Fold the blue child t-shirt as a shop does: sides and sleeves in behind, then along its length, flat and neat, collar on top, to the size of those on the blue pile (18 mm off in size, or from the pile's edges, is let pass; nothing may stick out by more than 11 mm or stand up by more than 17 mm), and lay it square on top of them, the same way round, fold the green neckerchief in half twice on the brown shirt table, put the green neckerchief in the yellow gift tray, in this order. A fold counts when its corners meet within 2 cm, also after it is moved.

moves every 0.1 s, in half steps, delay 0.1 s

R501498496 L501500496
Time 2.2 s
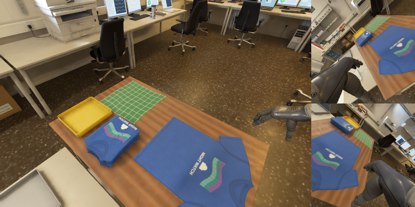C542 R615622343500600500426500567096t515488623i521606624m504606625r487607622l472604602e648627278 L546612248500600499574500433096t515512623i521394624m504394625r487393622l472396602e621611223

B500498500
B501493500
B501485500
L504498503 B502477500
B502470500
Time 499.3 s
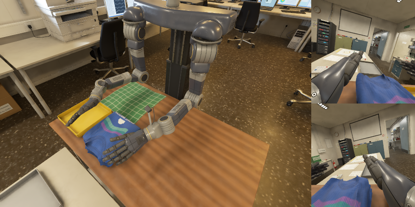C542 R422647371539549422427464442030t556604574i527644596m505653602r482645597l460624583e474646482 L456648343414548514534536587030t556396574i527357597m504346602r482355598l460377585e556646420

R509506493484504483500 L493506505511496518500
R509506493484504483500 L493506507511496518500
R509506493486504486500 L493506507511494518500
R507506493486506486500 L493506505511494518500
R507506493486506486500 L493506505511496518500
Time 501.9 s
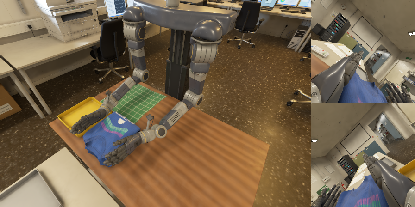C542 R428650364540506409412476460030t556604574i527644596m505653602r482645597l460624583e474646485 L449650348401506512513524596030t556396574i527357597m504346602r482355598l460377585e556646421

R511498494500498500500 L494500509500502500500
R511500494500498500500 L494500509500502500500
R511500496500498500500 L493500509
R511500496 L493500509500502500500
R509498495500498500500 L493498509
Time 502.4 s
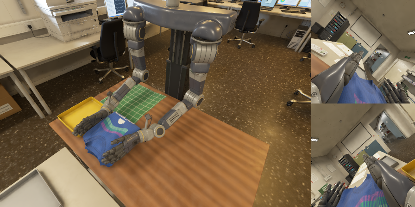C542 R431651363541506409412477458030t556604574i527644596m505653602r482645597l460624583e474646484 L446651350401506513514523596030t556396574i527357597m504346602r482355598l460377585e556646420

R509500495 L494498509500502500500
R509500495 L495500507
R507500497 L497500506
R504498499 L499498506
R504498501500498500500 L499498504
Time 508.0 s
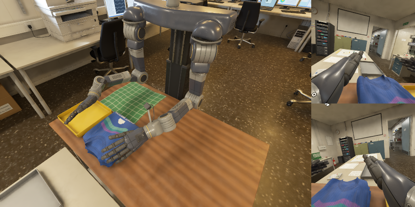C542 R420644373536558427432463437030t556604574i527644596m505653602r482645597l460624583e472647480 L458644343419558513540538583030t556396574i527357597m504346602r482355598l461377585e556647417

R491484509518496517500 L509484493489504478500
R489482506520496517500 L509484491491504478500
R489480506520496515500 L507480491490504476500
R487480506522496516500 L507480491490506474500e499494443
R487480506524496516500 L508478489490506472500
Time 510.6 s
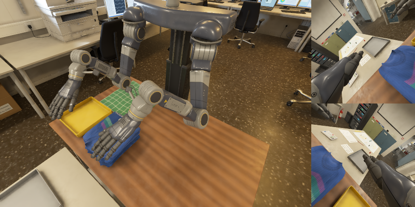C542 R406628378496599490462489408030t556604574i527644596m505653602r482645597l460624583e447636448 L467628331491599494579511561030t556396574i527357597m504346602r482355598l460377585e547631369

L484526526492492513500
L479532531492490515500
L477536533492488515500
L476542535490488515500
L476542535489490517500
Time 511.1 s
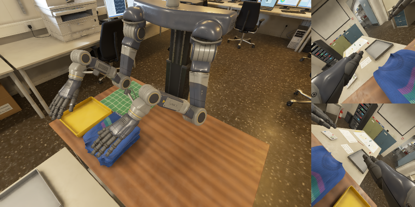C542 R406628378496599490462489408030t556604574i527644596m505653602r482645597l460625583e447636448 L460637338480597485570526566030t556396574i527357597m504346602r482355598l460377585e550641386

L481540531492492515500
L484538526492492511500
L487536520493494509500
L489534519495494507500
L489534517495494507500
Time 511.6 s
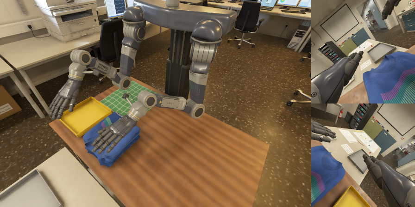C542 R406628378496599490462489408030t556604574i527644596m505653602r482645597l460624583e447636448 L455647345471593476563538568030t556396574i527357597m504346602r482355598l461377585e552645399

L490536515495496507500
L492536515495496505500
L494534515495496505500
L494532511495498505500
L494530509497498504500
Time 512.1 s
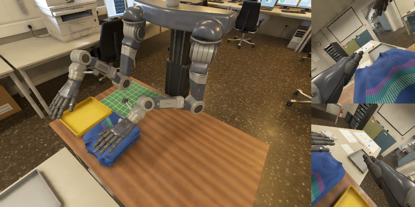C542 R406628378496599490462489408030t556604574i527644596m505653602r482645597l460625583e447636448 L452657349466589470557545569030t556396574i527357597m504346602r482355598l461377585e555646409

L497528508497498504500
L499526506498498502500
L500522502
L502520500
L502520500
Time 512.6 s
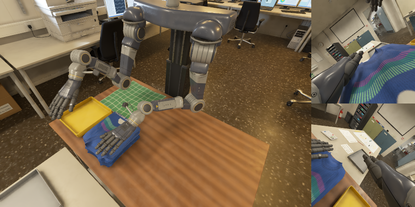C542 R406628378496599490462489408030t556604574i527644596m505653602r482645597l460625583e447636448 L451664350465588468555547569030t556396574i527357597m504346602r482355598l461377585e556647411

L502520500
L502518502
L502518502
L502514500
L502512500
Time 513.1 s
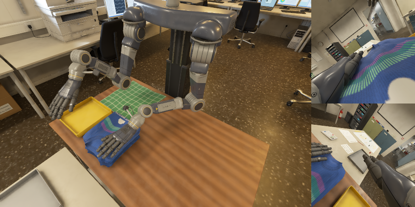C542 R406628378496599490462489408030t556604574i527644596m505653602r482645597l460624583e447636448 L451670350465588468555547569030t556396574i527357597m504346602r482355598l461377585e556647413

L502512500
L502510500
L502508502
L502506502
L502506502
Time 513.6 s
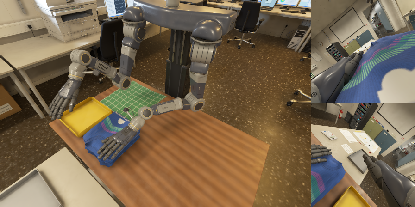C542 R406628378496599490462489408030t556604574i527644596m505653602r482645597l460625583e447636448 L451673350465588468555547569030t556396574i527357597m504346602r482355598l461377585e556647413

L502506500
L502504500
L500502500
L500502500
hold
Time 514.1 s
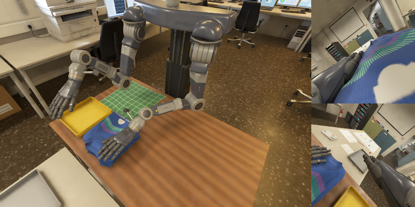C542 R406628378496599490462489408030t556604574i527644596m505653602r482645597l460625583e447636448 L451674350466588468555547569029t556396574i527357597m504346602r482355597l460377585e556647413

Lt499500501
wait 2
Lt501501500
hold
Lt500500499
L502500502
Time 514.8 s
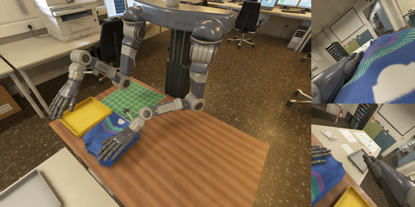C542 R406628378496599490462489408030t556604574i527644596m505653602r482645597l460624583e447636448 L451674350466588468555547569030t555396574i527357597m504346602r482355597l461377585e556647413

hold
hold
hold
hold
hold
hold
Lt501500501
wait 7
Lt499499500
hold
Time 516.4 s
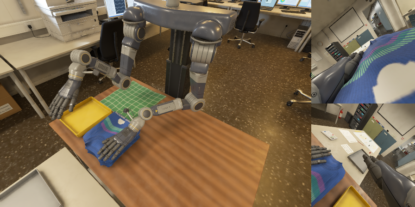C542 R406628378496599490462489408030t556604574i527644596m505653602r482645597l460624583e447636448 L451674350466588468555547569030t556396575i527357597m504346602r482355597l460377585e556647413

L502502500t500500499
hold
L502502500t498499500
L502504500t498499500
hold
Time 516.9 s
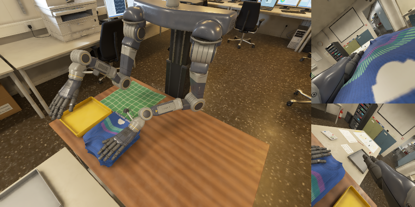C542 R406628378496599490462489408030t556604574i527644596m505653602r482645597l460625583e447636448 L451674350466588468555547569030t557397574i527357597m504346602r482355597l460377585e556647413

L502504500
Lt500500501
L500504502
hold
Lt498499500
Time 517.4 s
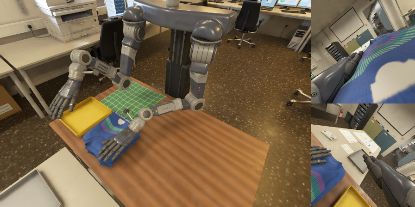C542 R406628378496599490462489408030t556604574i527644596m505653602r482645597l460625583e447636448 L451675350466588468555547569030t556396574i527357597m504346602r482355597l460377585e556647413

Lt496499500
Lt496499500
Lt500501500
Lt504501500
Lr501500500
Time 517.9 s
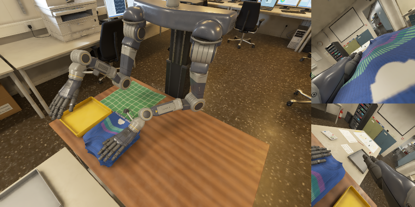C542 R406628378496599490462489408030t556604574i527644596m505653602r482645597l460624583e447636448 L451675350466588468555547569029t553396574i527357597m504346602r482355597l460377585e556647413

Lt504501500
hold
Lt502501500
Lt502501500
Lt499500500
Lt499500500
Lr499500501
hold
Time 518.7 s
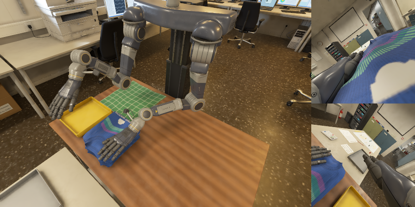C542 R406628378496599490462489408030t556604574i527644596m505653602r482645597l460625583e447636448 L451675350466588468555546569030t556396574i527357597m504346602r483355597l460377585e556647413

hold
Lr500499499
Lr500499498
hold
hold
hold
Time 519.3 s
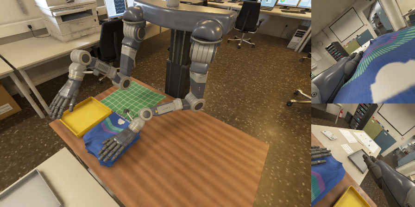C542 R406628378496599490462489408030t556604574i527644596m505653602r482645597l460625583e447636448 L451675350466588468555547569030t556396574i527357597m504346602r482356598l460377585e556647413

hold
Lr500499497
Lt500500501r500499497
Lr500498496
Lr500498496
Lt499500500r500497494
Lt500500499r500496493
Lt499499499r500496492
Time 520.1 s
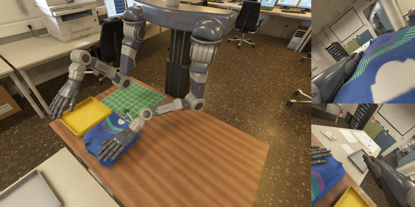C542 R406628378496599490462489408030t556604574i527644596m505653602r482645597l460624583e447636448 L451675350466588468555547569030t555396575i527357597m504346602r482354597l460377585e556647413

Lr499495490
hold
L502502500r500501502
L502500500r501504508
L502496500t500500501r501505508
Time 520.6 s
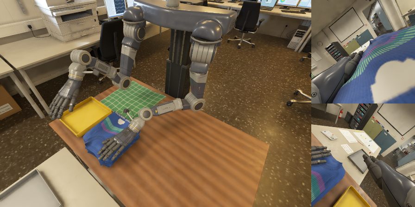C542 R406628378496599490462489408030t556604574i527644596m505653602r482645597l460625583e447636448 L451675350466588468555546569029t556396574i527357597m504346602r482352592l460377585e556647413

L502492500
L502490500t501501501r500502502
L502486500t496499501
L502484500
L502482500t499499500
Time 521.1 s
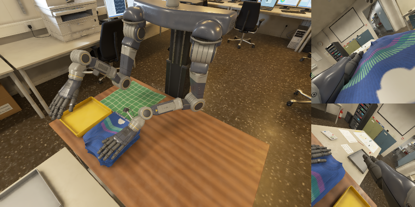C542 R406628378496599490462489408030t556604574i527644596m505653602r482645597l460625583e447636448 L451672350466588468555547569029t554396575i527357597m504346602r482355597l460377585e556647413

L500482502t501500499
L500480502t499499499
L502478500t499499500
L504476499502500500500t501500500
L504472499502502498500t501501500
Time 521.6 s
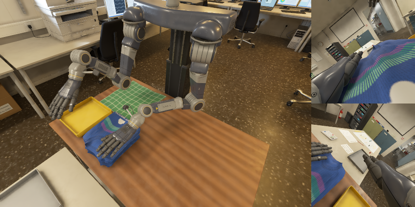C542 R406628378496599490462489408030t556604574i527644596m505653602r482645597l460624583e447636448 L451667350466588468555546569029t554395574i527357597m504346602r482355597l460377585e556647412

L504472499t502501500
L505470497502502498500t499500500
L504470499t499500500
L505470497502502498500t501500500
L507468495503502496500t501500500
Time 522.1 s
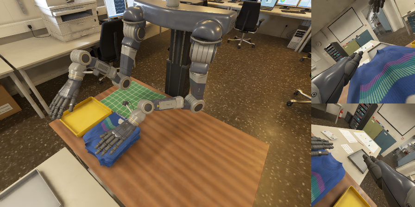C542 R406628378496599490462489408030t556604574i527644596m505653602r482645597l460625583e447636448 L452659349466590471557544569030t555396574i527357597m504346602r482355597l460377585e555646409

L510466489505504495500e495496465
L512464486507504493500
L515460482507506491500t501500500
L517458482507508491500
L520456479507508491500
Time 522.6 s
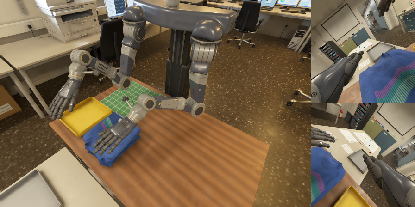C542 R406628378496599490462489408030t556604574i527644596m505653602r482645597l460624583e447636449 L455649345472593478563536569030t557397574i527357597m504346602r482355597l460377585e553645399

L520456477508508489500t499500500
L520456475506508487500
L522456473506508487500
L522458473508508489500
L520460475508508489500t498499500
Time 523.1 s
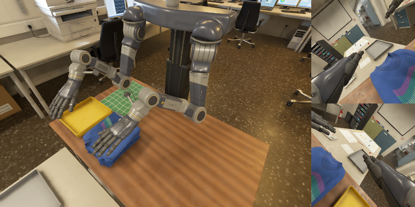C542 R406628378496599490462489408030t556604574i527644596m505653602r482645597l460625583e447636449 L461638338481597486572523565030t556397574i527357597m504346602r482355597l460377585e550640382

L518464477506508489500t500499500
L518466478506508489500t501500500
L517470480506506491500t500500501
L515476484503504492500t499500500
L510482489503504494500
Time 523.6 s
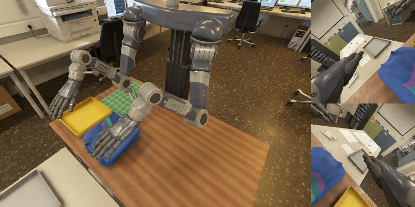C542 R406628378496599490462489408030t556604574i527644596m505653602r482645597l460624583e447636449 L466630332489599492578513562030t556396575i527357597m504346602r482355597l461377585e548633370

L507488493503504496500
L505492497500502498500
hold
hold
R498502498 L496500497
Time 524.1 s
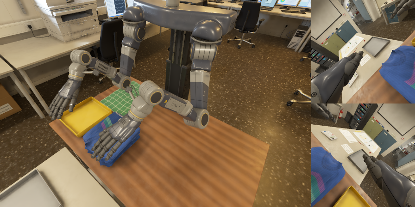C542 R406628378496599490462489408030t556604574i527644596m505653602r482645597l460625583e447636449 L467628331491599494579511560030t556396574i527357597m504346602r482355597l460377585e548631368

R493504491502500500500 L493502493500500498500
R487506482 L486506484
R482508475502500498500 L479508476500500498500
R475510468502500498500 L475510468502500498500
R469512463502500498500 L469512463502500498500
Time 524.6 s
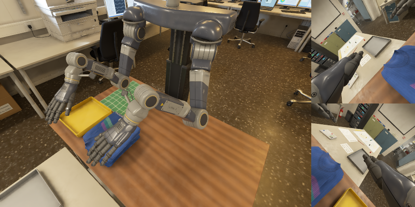C542 R401630372497600492462492408030t556604574i527644596m505653602r482645597l460625583e445634445 L462630325493600495579508560030t556396574i527357597m504346602r482355597l460377585e545628365

R466514458502500500500 L464516460502500498500e480474475
R464516456502500500500 L462516456500500498500
R465516454504500499500 L463516454501500496500
R463516452504500499500 L461516453503500496500
R463516452 L461516453
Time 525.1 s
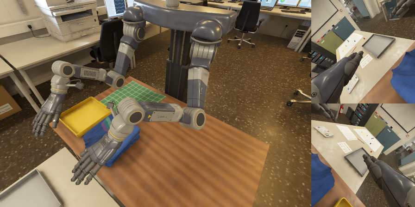C542 R393634361499600496462496408030t556604574i527644596m505653602r482645597l460625583e440628440 L453634314496600497580504560030t556396574i527357597m504346602r482355597l461377585e540622360

R463516454502500500500 L462516456500498498500
R466514456502500498500 L466514458502498498500
R470512461502502498500 L469512463502500498500
R475512468 L473510467
R480510473502500500500 L478508474500500500500
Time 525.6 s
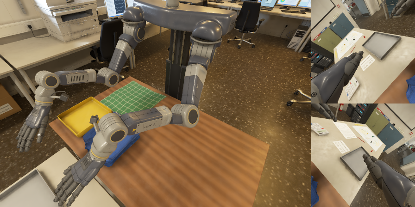C542 R383639348500600499462499408030t556604574i527644596m505653602r482645597l460625583e434618432 L443639302499600500579501561030t556396574i527357597m504346602r482355597l461377585e530613355

R487506482 L485506481
R491502491 L492502489
R496500497 L496500497498500500500
hold
L502498502
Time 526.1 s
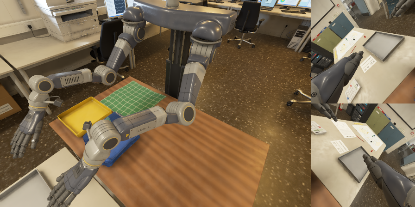C542 R380640344500600500462500408030t556604574i527644596m505653602r482645597l460625583e432613429 L440640298500600500579500561030t556396574i527357597m504346602r482355597l460377585e525609354

hold
hold
R505498505498500500500 L505498505
R507496507496502499500 L507496509502498502500
R512494512494504497500 L510496514503496507500
R518494517493504495500 L513494518502496511500
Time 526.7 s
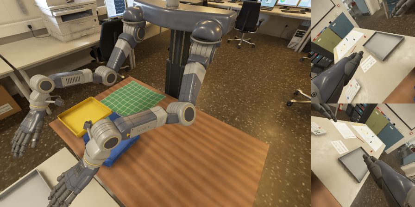C542 R381640345500600498461498408030t556604574i527644596m505653602r482645597l460625583e433615430 L441640299498600500579501562030t556396574i527357597m504346602r482355597l461377585e527611355

R521492522489504494500 L516492525502496512500
R524492526487504494500 L520490529502494514500
R526492528485506494500 L521490532503492517500e534534516
R528490531483508491500 L521492534505492517500
R531490531483506491500 L523492536505494519500
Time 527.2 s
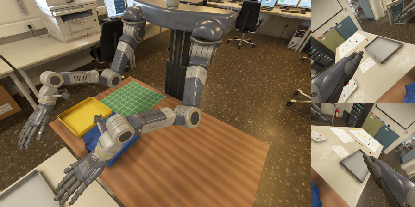C542 R386638350505599487457491410030t556604574i527644596m505653602r482645597l460625583e437623435 L444638305486599502575509566030t556396574i527357597m504346602r482355597l460377585e534619358

R533492534481506491500 L524490538505494519500
R535492534481506489500 L524490540505492521500
R533490534481506489500 L522492540505492521500
R531490531481506489500 L522492538505494519500
R532494529481506489500 L521492536505494519500
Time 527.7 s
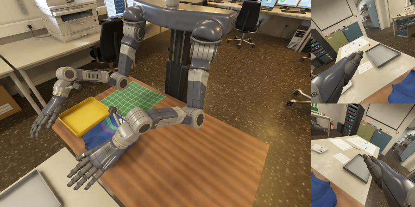C542 R396636359513594468449479417030t556604574i527644596m505653602r482645597l460625583e447635446 L450636316465594504566521572030t556396574i527357597m504346602r482355597l460377585e544632371

R530496527483506489500 L519494533507494519500
R527496524485506490500 L517496533507494517500
R525496520486504488500 L514496528508496515500
R522498516488502488500 L510498524508496515500
R519500511488504488500 L507500521510496516500
